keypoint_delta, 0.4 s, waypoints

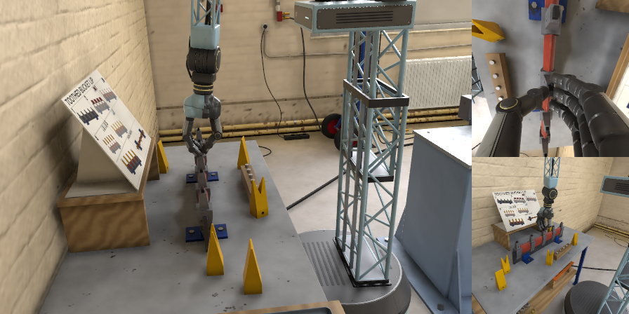R -132 461 1239, -12 99 1, -99 -12 -11, 4, tips 0 -13 176, 30 8 178, 0 14 179, -30 8 178. Camera 660, -2 37 93, 100 4 0

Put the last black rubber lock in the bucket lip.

R499503500496500500505501501t500503499i500500500m500494498r500500500
